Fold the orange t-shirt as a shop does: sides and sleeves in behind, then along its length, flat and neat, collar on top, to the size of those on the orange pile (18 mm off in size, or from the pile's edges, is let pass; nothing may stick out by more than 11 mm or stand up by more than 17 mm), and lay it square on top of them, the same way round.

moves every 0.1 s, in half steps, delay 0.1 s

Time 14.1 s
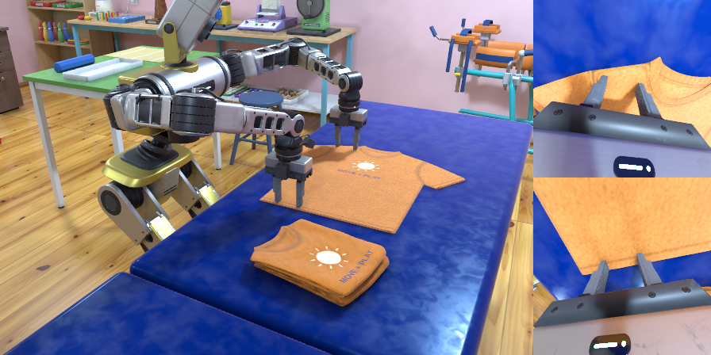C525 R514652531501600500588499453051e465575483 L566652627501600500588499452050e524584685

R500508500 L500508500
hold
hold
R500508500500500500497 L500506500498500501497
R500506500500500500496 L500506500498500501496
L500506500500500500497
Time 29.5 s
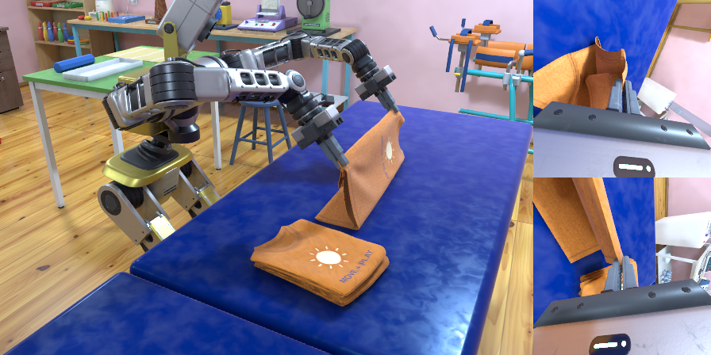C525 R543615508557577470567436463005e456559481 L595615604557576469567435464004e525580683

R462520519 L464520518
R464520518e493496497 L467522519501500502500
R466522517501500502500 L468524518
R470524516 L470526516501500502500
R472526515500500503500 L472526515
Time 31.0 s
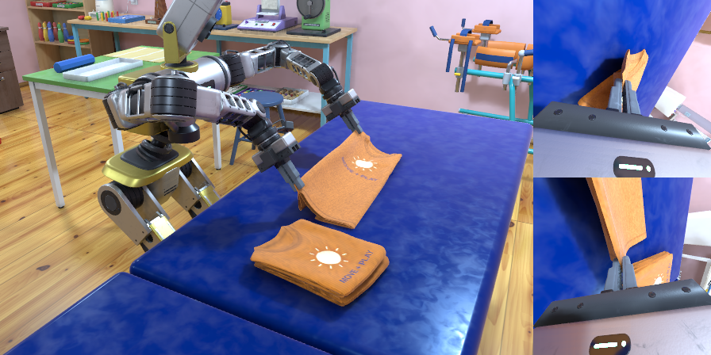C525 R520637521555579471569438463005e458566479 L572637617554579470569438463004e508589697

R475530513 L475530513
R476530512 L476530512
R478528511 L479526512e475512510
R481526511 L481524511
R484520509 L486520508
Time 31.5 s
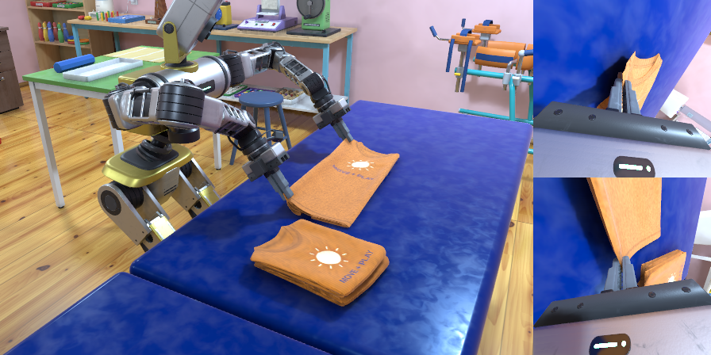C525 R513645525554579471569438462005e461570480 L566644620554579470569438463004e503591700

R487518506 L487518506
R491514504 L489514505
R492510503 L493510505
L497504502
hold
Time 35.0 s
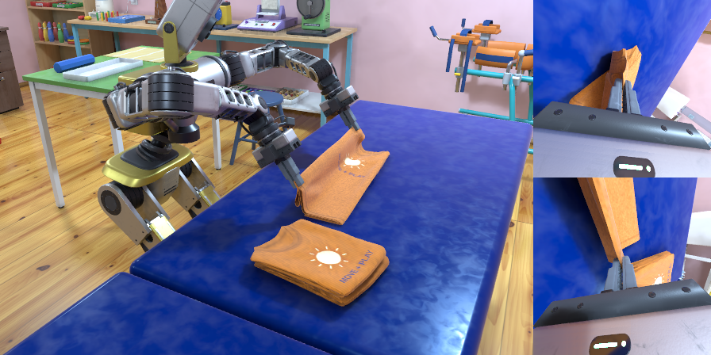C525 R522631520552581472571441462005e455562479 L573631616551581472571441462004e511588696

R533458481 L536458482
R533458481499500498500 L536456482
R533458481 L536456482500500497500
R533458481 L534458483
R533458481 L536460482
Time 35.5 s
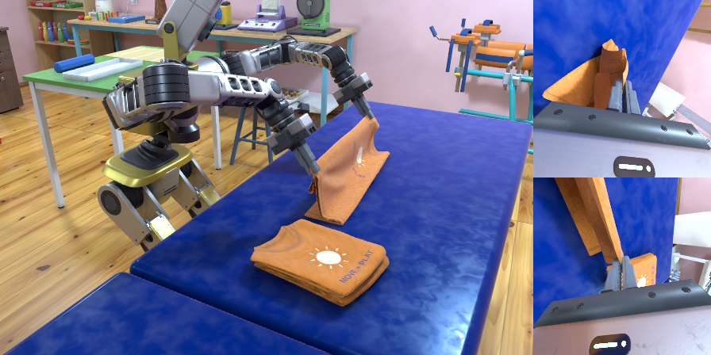C525 R531620515553580472571440462005e454559479 L582619611552580471570440462004e519583690

R534460483499500498500 L538462481499500498500
R536464482 L539464479
R539468479 L539466479499498498500e523474474
R541470478500500497500e508490511 L541470478
R539472479499500496500 L541472478498500497500
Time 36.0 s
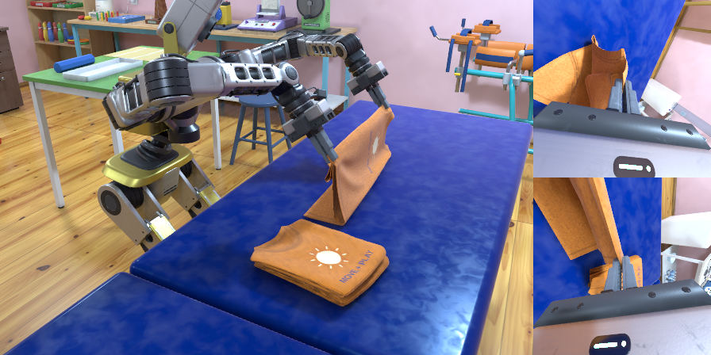C525 R541611510553580472570440462005e455557482 L592610606553580471570439463004e526577682

R535476480 L538478481
R532482482 L534482483
R527486486 L527486486
R519490489499500498500 L520490491
R513494494 L513494494
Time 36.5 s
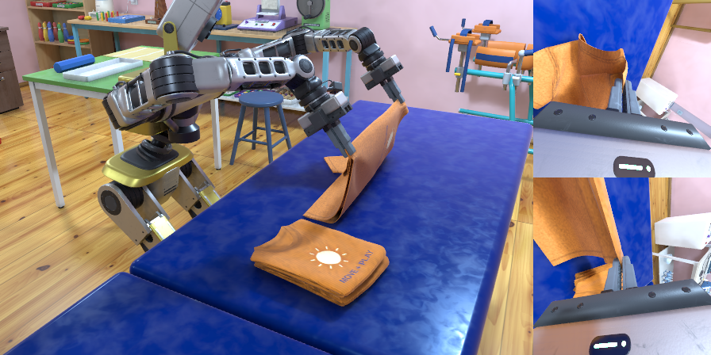C525 R549606505555579471569438463005e458556483 L601606601554579470569438463004e530574676

hold
hold
hold
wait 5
L498502501
R494500502 L495502503
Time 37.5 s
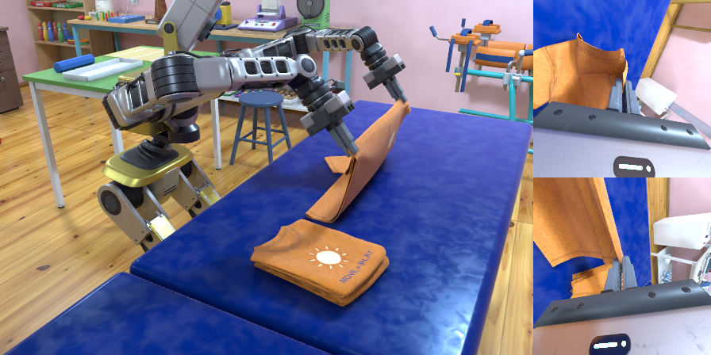C525 R550606505555578471569438463005e458557484 L601605601554579470569438463004e530574676

R489500505 L490500507
R484500509 L484500509
R478500511501502502500 L481500511
R475502513 L478502513501500502500
R473502514501500502500 L473502514
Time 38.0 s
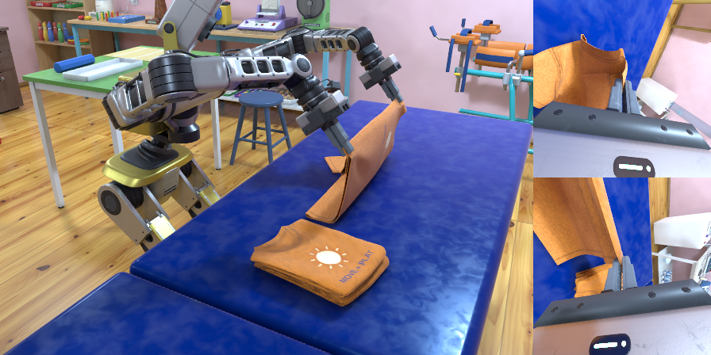C525 R546606507554579471569438462005e456556483 L597606603554579470569438463004e528575679

R475504513 L475506513501500502500
R476506512500500503500 L479508512501500502500
R480514509 L483516510
R483522510502500503500 L484522509501500502500
R484530509 L484528509502500503500
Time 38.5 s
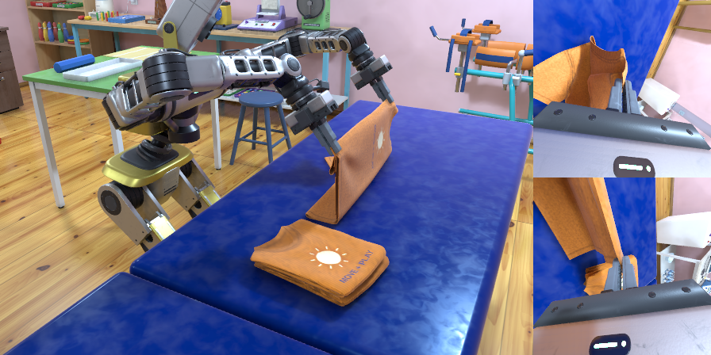C525 R540608510553580471570439462005e454556481 L592608606553580471570440462004e525578683

R486530508 L484530509
R483526507501500502500 L484526509
R480522509 L481522508501500502500
R478522511 L478520511
R478520513500500503500 L478518513
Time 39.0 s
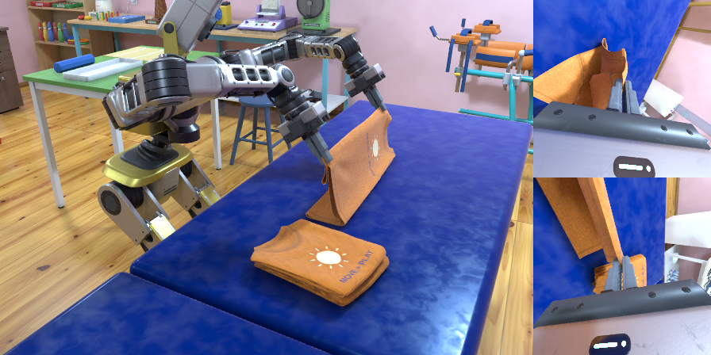C525 R535615513552581473571441461005e454558480 L587615609551581472571441462004e522581686

R475518513 L478516513
R475516513e496496501 L476514512501500502500
R476512512e494494499 L476512512
R481508511501500502500e496496498 L480510509
R486506508 L484506509
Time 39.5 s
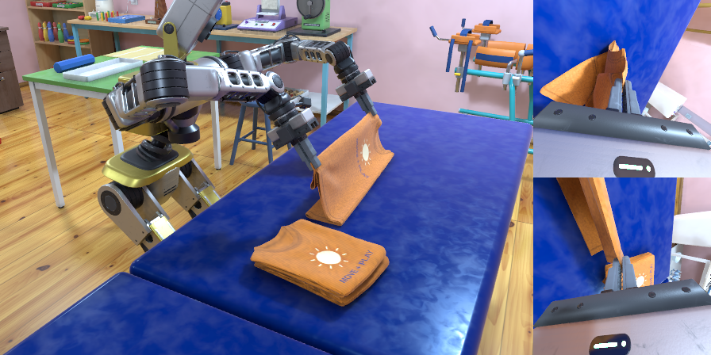C525 R529619516551581472572442461005e453557480 L581619612551581472572442461004e518583690

R489506505 L489504505
R492502503 L495502503
hold
hold
hold
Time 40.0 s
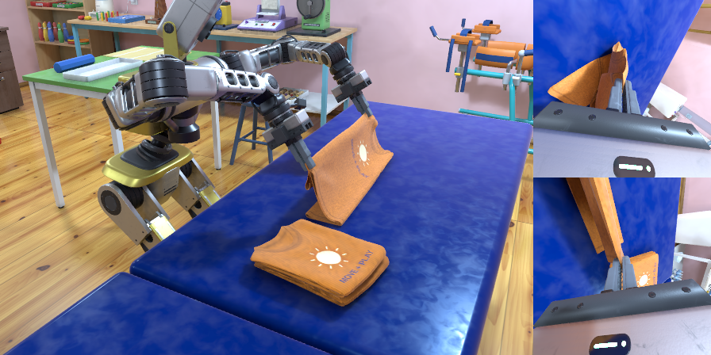C525 R527620517551582473572442461005e453557479 L579620613551582472572442461004e517584691

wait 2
R497500502 L497500502
R492500503 L491498504
R489498505 L487498506
R489498505 L486498508
R487498506 L485498510
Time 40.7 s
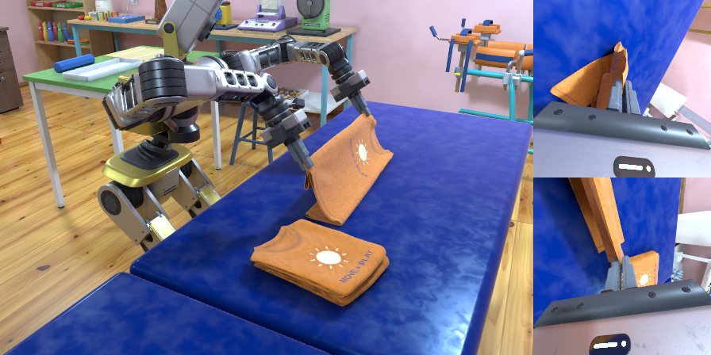C525 R525620518551582473572442461005e452557479 L577620614551581472572442461004e515585693

R487498506 L484498509
R487498506 L487500506
R491500504 L491500504
R495500503 L495500503
hold
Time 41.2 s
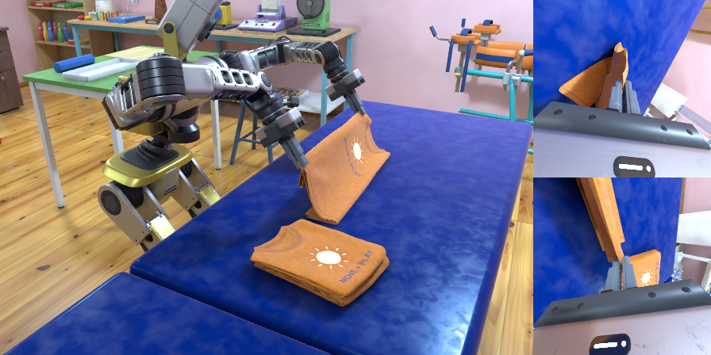C525 R522619520551582473572442461005e452556479 L574619616551581472572442461004e513586694

R500500500 L500500500
hold
hold
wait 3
R497504502 L497504502
R492510503 L493510505
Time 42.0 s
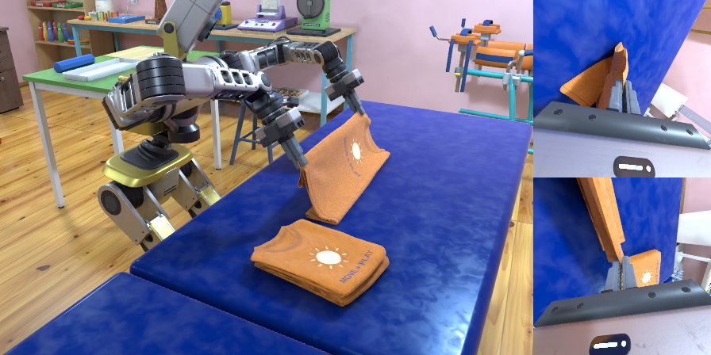C525 R522620520551582473572442461005e452556479 L574620616551582472572442461004e513586695

R487516506 L487516506
R484522509 L484522509500500503500
R481526511 L481526511
R478530511501500502500 L479530512
R478532511 L478532511
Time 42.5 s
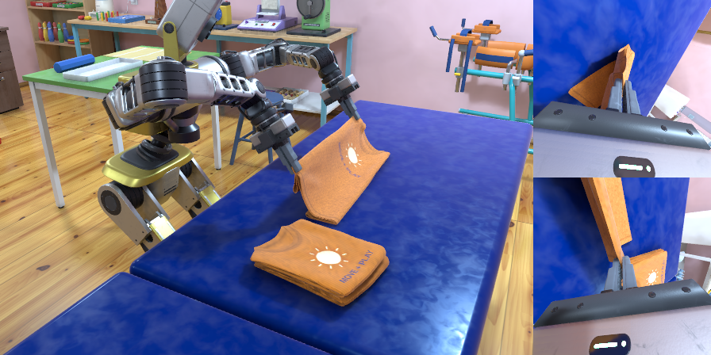C525 R518626522551582473572443461005e453559479 L569626618550582472572443461004e509588697

R478534511 L478532511
R481534511e511508505 L478532511501500502500
R481532511 L479534512
R480532509501500502500 L481534511
R480534509 L480532509501500502500
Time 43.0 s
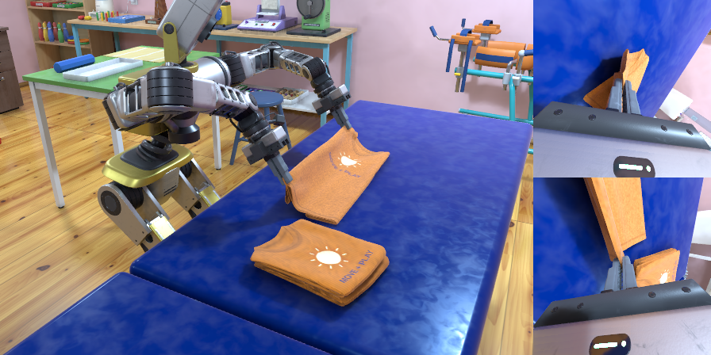C525 R512635525550582473572443461005e456562479 L564635621550582472573443461004e503591700

R480534509 L480532509e480514507
R483534510 L479534512e477514509
R483534510501500502500 L481534511
R483534510 L481534511501500502500
R484532509501500502500 L481530508
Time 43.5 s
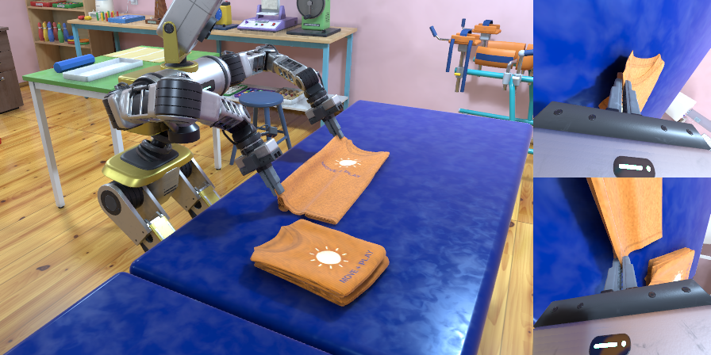C525 R508644528549583474573444460005e460567480 L558644624549583473573444461004e498593702

R487528506 L486528508501500502500
R491522504 L489520505
R494514502 L493514505
R496508501 L495508503
R498502501
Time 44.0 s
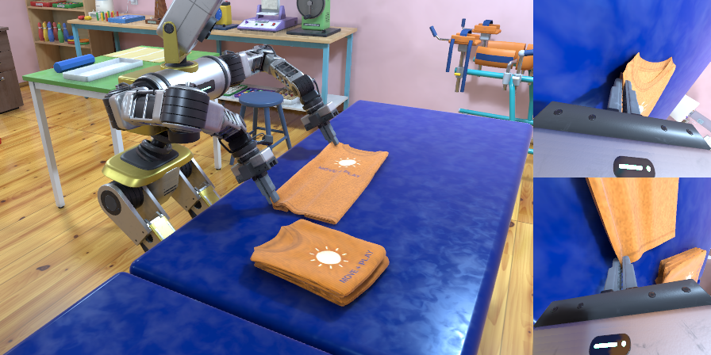C525 R505649529549583474573445460005e462571480 L556649625548583473573445460004e495593703

hold
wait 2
R498496501500500503500 L500496500501500502500
R496490501 L498494501
R492488503501500502500 L495494503501500502500
R491490504 L493494505501500502500
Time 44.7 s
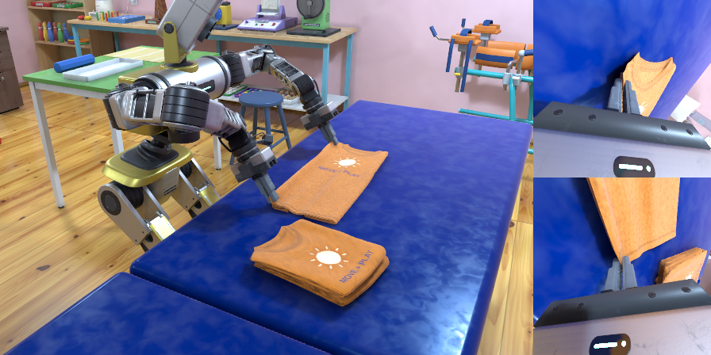C525 R505647529548584474574446460005e461570481 L555648626548584474574446460004e495593703

R491494504501500502500 L494496502
R491498504502500503500 L494498502502500503500
R492504506501500504500 L495502503
R493510505501500504500 L495506503501500504500
R495512503502500503500 L497508502501500504500
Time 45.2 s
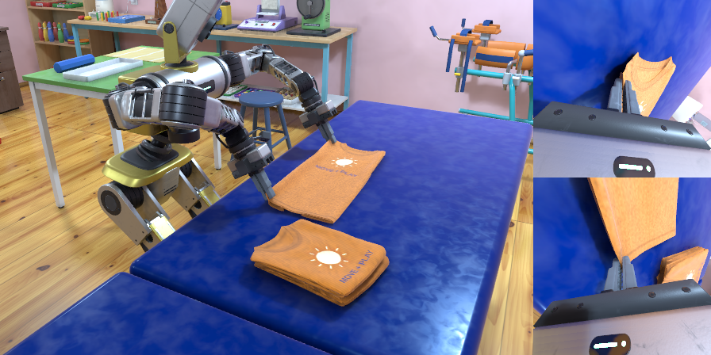C525 R502647531546585475575448460005e462570481 L554647626546585475575448459004e495593704

R494512502502500503500 L497506502502500503500
L498504501
hold
hold
hold
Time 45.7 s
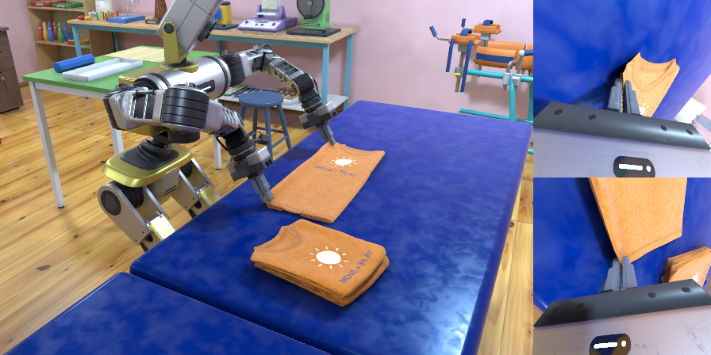C525 R501649531545586476576450459005e462571481 L553648627544586476576450459004e495593703

hold
R500500500500500500518 L500500500500500500518
hold
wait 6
L498500501
R494496502502500503500 L495496503502500503500
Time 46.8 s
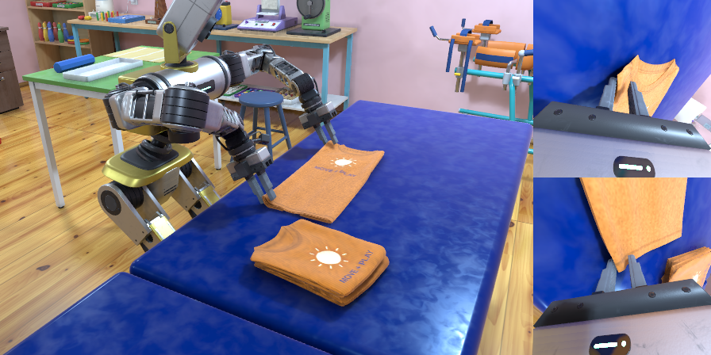C525 R501649531545586476576450459023e462571481 L553648627544586476576450459022e495593703

R489492505505500507500e494486502 L489492505503500508500
R483488510505500511500 L484488509505500511500
R479486512508500514500 L479484512508500514500
R478480513509500516500 L476480512509500516500
R479476512510500517500 L477476509510500517500
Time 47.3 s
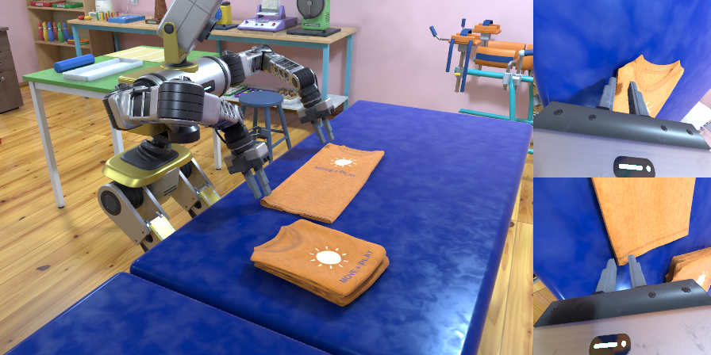C525 R497645533535592481581460456023e459567480 L549645629535592481581460456022e495593703

R482472513509500520500 L480472507511500519500
R485468510509502520500 L485470506511500519500
R491468509510504517500 L488468501510504517500
R497466507510508515500 L492466496509508516500
R503466508510510515500 L497466490509512516500
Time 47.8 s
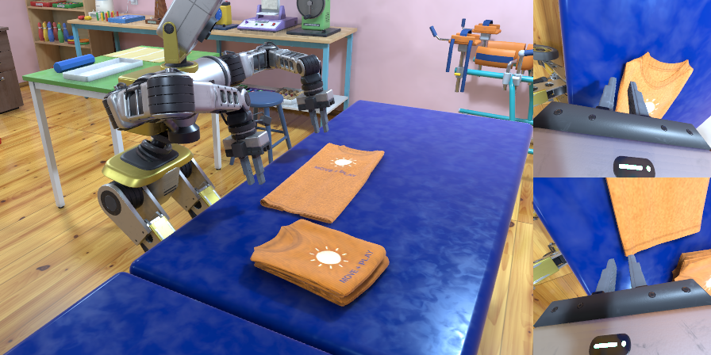C525 R494637536520598490584478451023e455563478 L545637630519598489584478451022e502590701

R505464511509512516500 L502464486510512515500
R510464515509512516500 L506464481510512515500
R516462516509512513500 L509464479509510513500
R518464514509510513500 L510464476508510514500
R518468514508508511500 L511466475506510513500
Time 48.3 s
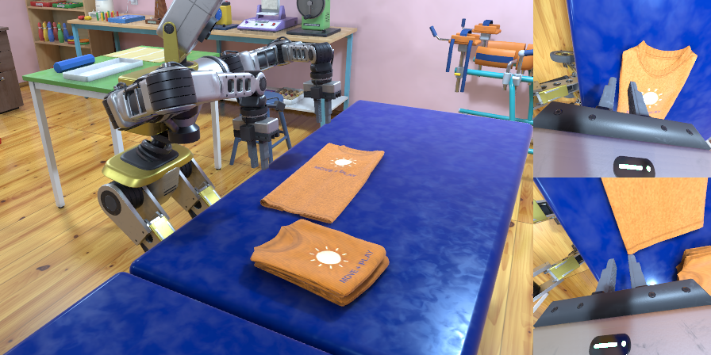C525 R497627540506600497581494441023e457561481 L546627625505600496581493441022e516585693

R517474510506506508500 L512476479507508510500
R512482506503506508500 L510484486505504507500
L504492492
R503498500
L500500500
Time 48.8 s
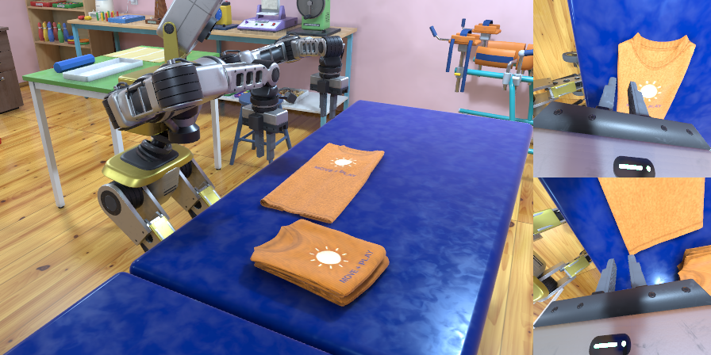C525 R500623541500600500578500438023e459560482 L548623622500600499579500438022e521582688

R500500500
R501500502500500500528 L502500499500502500528
R503502505500504500500 L504500492500506500500e504488495
R507502510500508500500 L508500484500508500500e512488486
R509502516500514500500 L514500475500512500500e519486479
R513502522500518500500 L517502468500518500500
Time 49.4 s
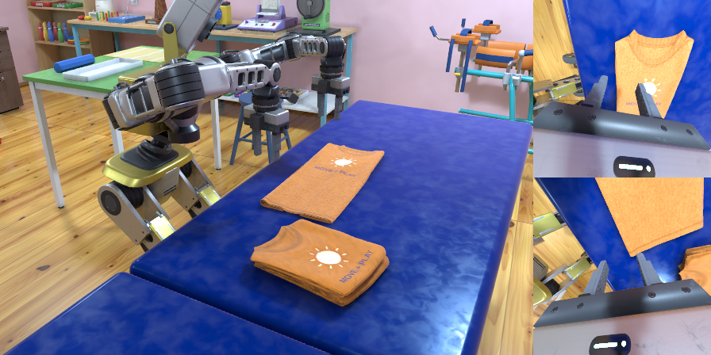C525 R501623543500600500575500433051e461560484 L550623619500600499575500434050e524579685

R517504527502524499500 L521502461499524498500
R520506532502528499500e524490530 L524504454499528498500
R522506534500530500500 L525504448500530500500
R523506535500532500500 L525504445500532500500
R524508537500532500500 L524506444500532500500
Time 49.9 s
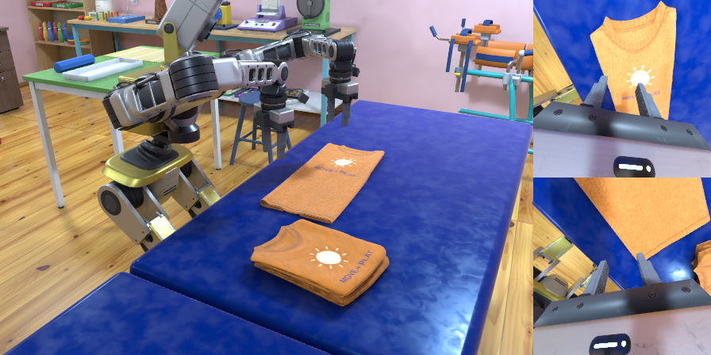C525 R506625552500600500555500417051e467558492 L556624606500600500555500417050e532576674

R523508535500532500500 L522506448499532498500
R523510535500532500500 L520508449499532498500
R524510534500532497500 L517508448499532498500
R524510534500532497500 L516510450500532500500
R523510533500532500500 L514508454500532500500
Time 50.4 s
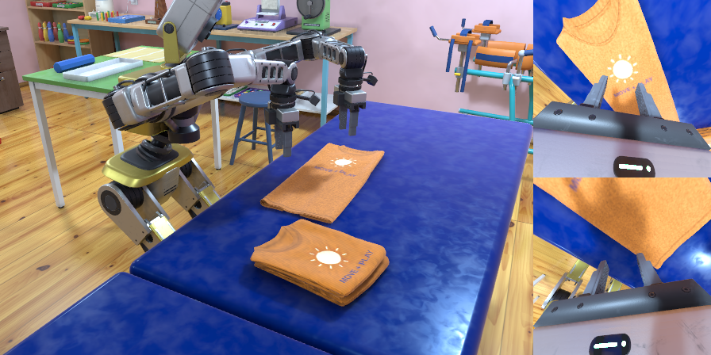C525 R513627561501600500528500404051e474558502 L561626592500600500528500404050e539575661

R523512533500532500500 L511510453499532498500
R523514533500532500500 L509512454499534498500e513496459
R522514531502532499500 L509514454499534498500
R524514530502534499500 L508514455500532500500
R524516530500534500500 L505518455500532500500
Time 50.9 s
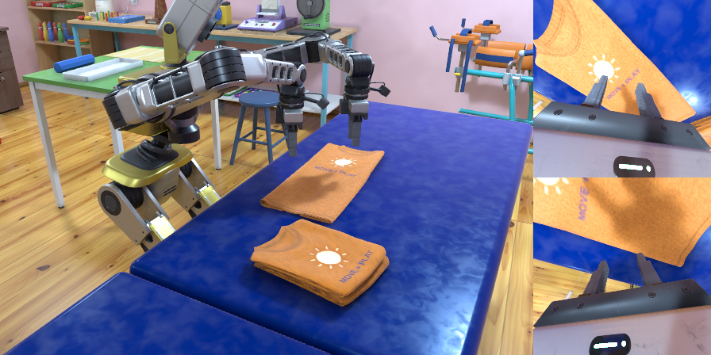C525 R519631569501600500498500400051e479559511 L563629580500600500497500400050e542575649

R522518531500532500500 L504520458499532498500
R521520529500532500500 L504522458499532498500
R522520528500532500500 L502522457500532500500
R521518527502530499500 L499522461500530500500
R517518524502528499500 L498520467499528498500
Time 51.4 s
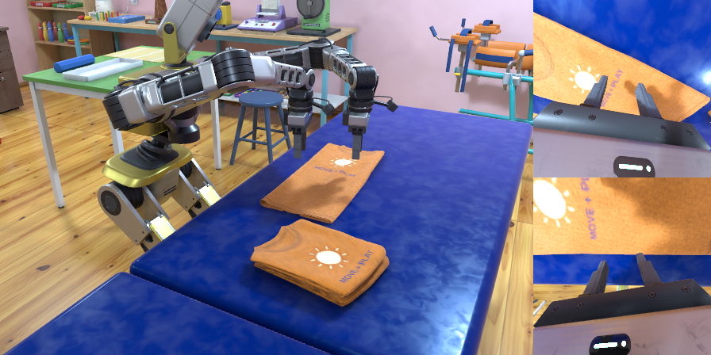C525 R525636577500600500468500405051e484562521 L564635568500600500468500405050e544578638

R515516521500524500500 L499518471499524498500
R513514518500518500500 L497516475500520500500e501500474
R509510513499514498500 L497512482500514500500
R506506508499510498500 L498506487500510500500
R503504505500506500500
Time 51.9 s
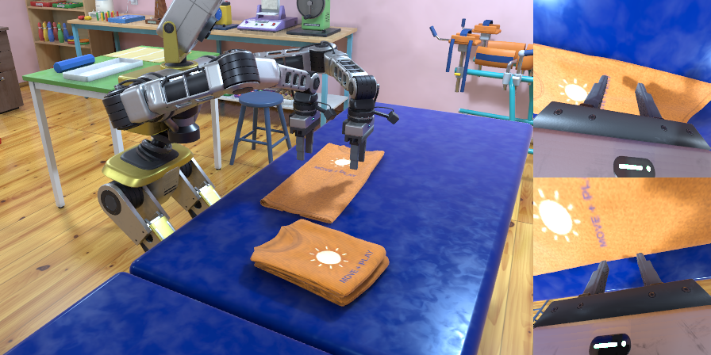C525 R528639581501600500453500412051e486564526 L563639563500600500453500412050e545579632

L499502498
hold
L500500500
L500500500
R499504498 L500504500
R499510498 L500510500
R500516500 L502516499
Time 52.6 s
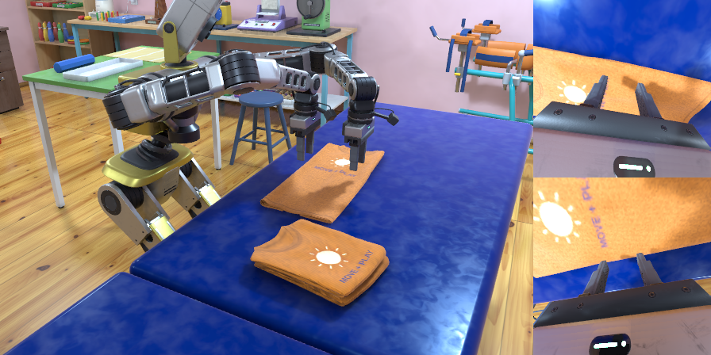C525 R528640581500600500452500412051e486565526 L563639562500600500452500412050e545579632

R500520500 L502522499
R500524500 L502526499
R500528500500498500500 L502528499
R500528500 L502530499
R502528499 L502530499
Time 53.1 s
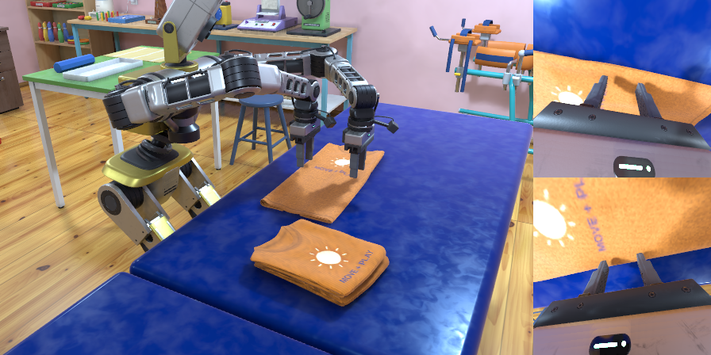C525 R528646581500600500453500412051e487568527 L563646562500600500452500412050e545583632

R502526499 L503526500
R500522500 L501522502
R500516500 L500518500
R500512500 L502512499
hold
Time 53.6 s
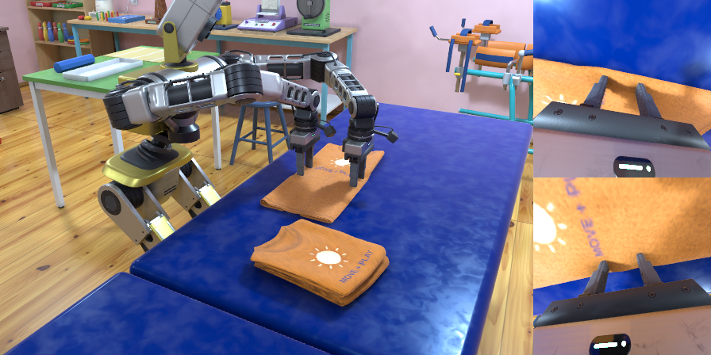C525 R528651581500600500453500412051e488571527 L564651562500600500452500412050e545585631

L500506500
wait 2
R500506500500500500497 L500506500500500500497
hold
R499506498500500500497
L500508500501500502497
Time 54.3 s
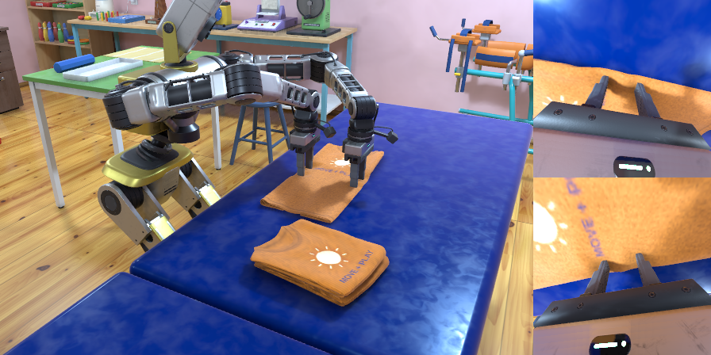C525 R528652581501600500453500412045e488571527 L564651562501600499452500412047e545585631

R500506500500500500497
L500506503500500500497
R500506500501500502497
L501508502500498500497
R500506500500500500497
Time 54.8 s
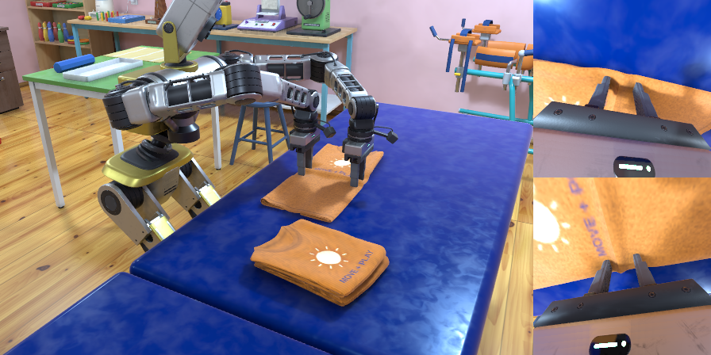C525 R528652581500600500453500412039e488571527 L564651562501600499452500412039e545585631

L498506501501500502497
R500506500500500500497
L500508500501500502497
R499506498500500500497
L500506503500500500497
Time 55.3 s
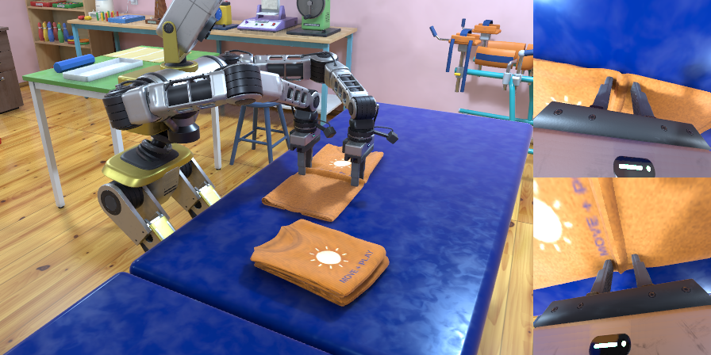C525 R528651581501600500453501412031e488571527 L564652562500600500453500412033e545585631

R500506500498500501497
L501508502500500500497
R500506500501500502497
L498508501501500502497
R500506500500500500497
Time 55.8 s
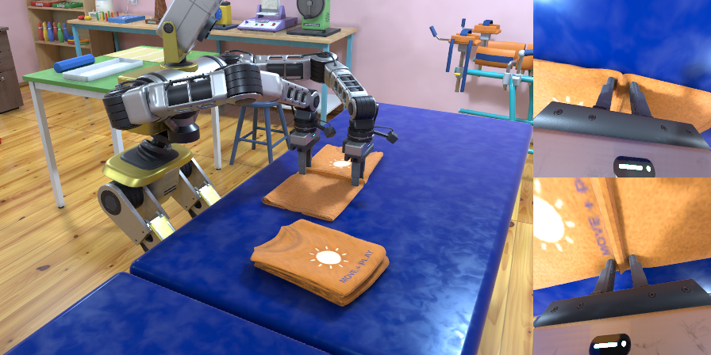C525 R528651581500600500453500412026e488571527 L564651562501600499453500412025e545585631

L500508503501500502497
R497506500500498500497
L501508502500500500497
R500506500500500500497
L500508503501500502497
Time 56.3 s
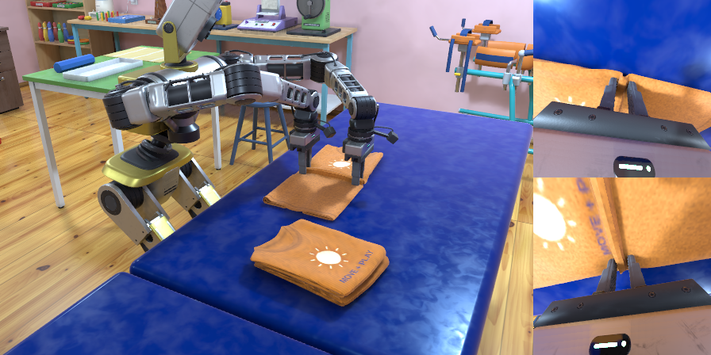C525 R528651581501600500453501412019e488571527 L564651562501600499453500412020e545586631

R500506500498500501497
L498508501500500500497
R500506500501500502497
L501508502501500502497
R500506500500500500497
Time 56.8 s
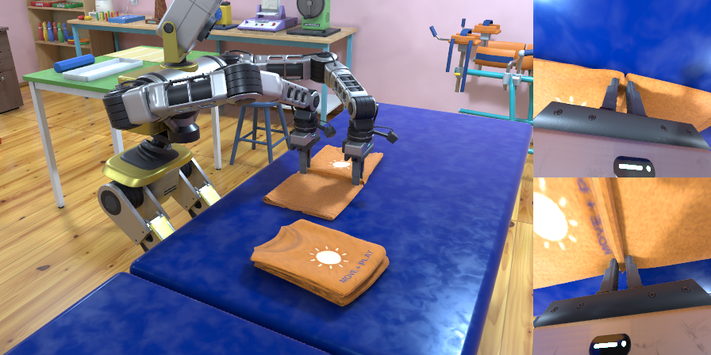C525 R528651581500600500453500412014e488571527 L564651562501600499453500412013e545586631

L498508501501500502497
R497506500500500500497
L500508503500500500497
hold
R500506500
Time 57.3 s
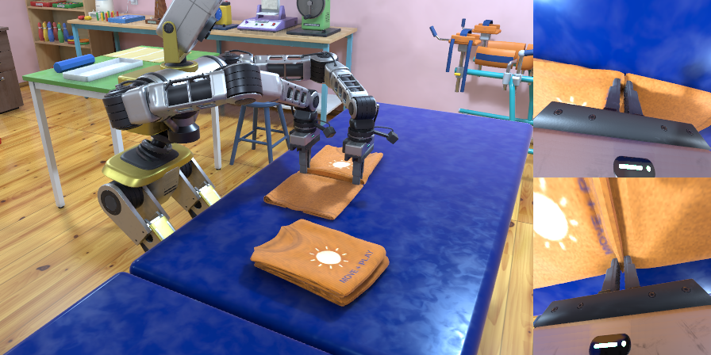C525 R528651581501600500453501412010e488571527 L564651562500600499453500412008e545586631

L500508500
hold
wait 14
R500500500501500502497 L500502503500500500497
R498494501501500502506 L500496503
R498488501500500500506 L500488500
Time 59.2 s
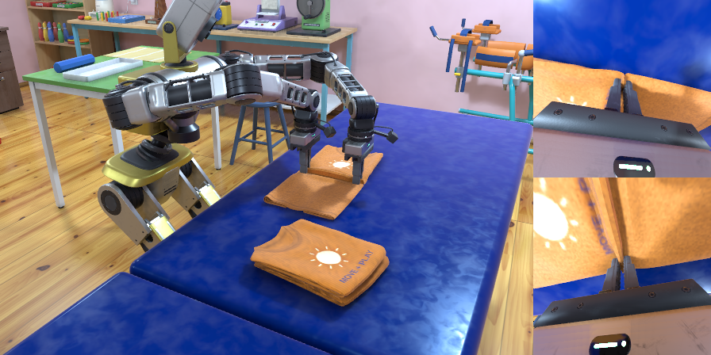C525 R528651581500600501453501412008e488571527 L564651562500600499453500412007e545585631

R499480498 L500480500e500486497
R499472498 L500472500e498480501
R500468500e494480502 L500468500
R500464500 L500464500
R500458500 L500456500
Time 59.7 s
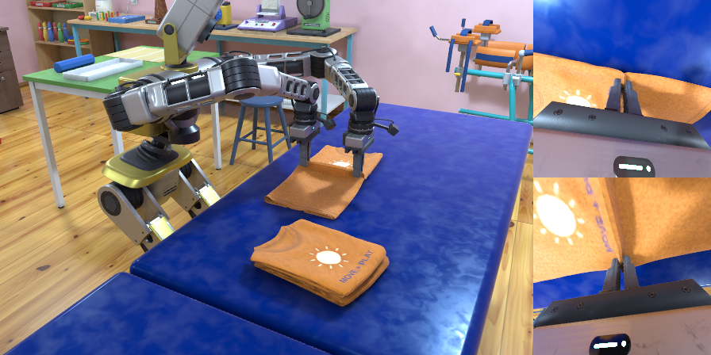C525 R528643581501600500453501412008e486566527 L564644562500600499453500412007e545581632

R498456501 L500456500
R500454500 L500454500
R500452500 L500452500
R500452500 L500450500
R500450500498500501500 L500452500
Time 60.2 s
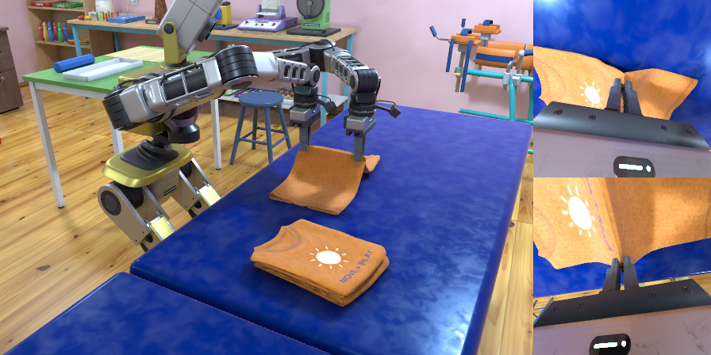C525 R528631581501600500453501412008e484560526 L564631562500600499453500412007e544576632

R500452500 L499452498
R500452500 L500452500
R500452500 L500450500
R500452500 L500452500e495476493
R500452500 L500452500e494472492
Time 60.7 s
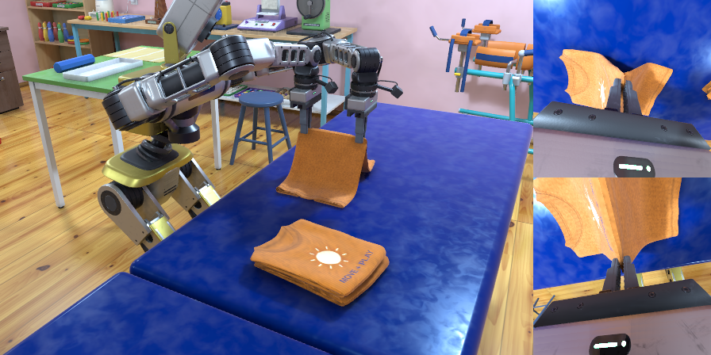C525 R528618581500600500453500412008e482554526 L564618562500600499453500412007e543570631

R500452500 L500452500e494476495
R500452500 L500452500e494478492
R500452500 L500452500e495478489
R499452498 L500452500e493478490
R498452501 L500452500
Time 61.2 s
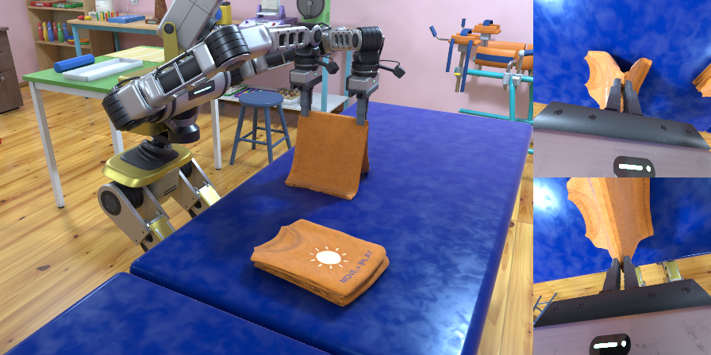C525 R528605581500600500453500412008e479550528 L564605562500600499453500412007e541564630

R500452500 L500452500
R500454500 L500452500
R500458500 L500458500
R500462500 L500462500
R500466500 L500466500
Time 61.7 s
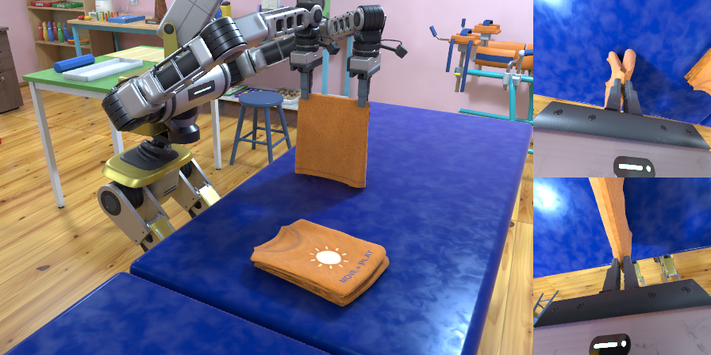C525 R528593581500600500453500412008e477546530 L564593562500600499453500412007e539560627

R500472500 L500472500
R500478500 L500476500
R500482500 L500482500
R498486501 L500486500
hold
